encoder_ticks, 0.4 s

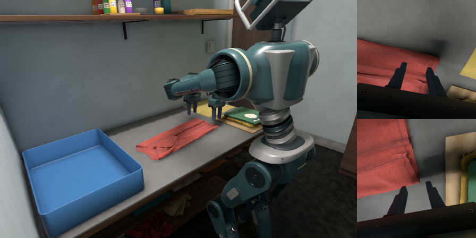R joints 66 28 -88 107 69 -85 70, 380 -58 64, -2 4 -100, 15 -99 -5, 41. L joints 70 8 -80 68 -112 91 67, 516 19 80, 0 4 -100, 16 -99 -4, 43. Torso joints 410. Base. Camera -466 784 570, 76 -51 -40, -57 -82 -4
2804,2369,1048,3267,2837,1078,2847,41,2844,2144,1139,2821,772,3081,2813,43,410,0,0,2048

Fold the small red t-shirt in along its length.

2792,2371,1044,3262,2825,1094,2842,41,2839,2051,1122,2701,759,3057,2795,43,410,0,0,2048
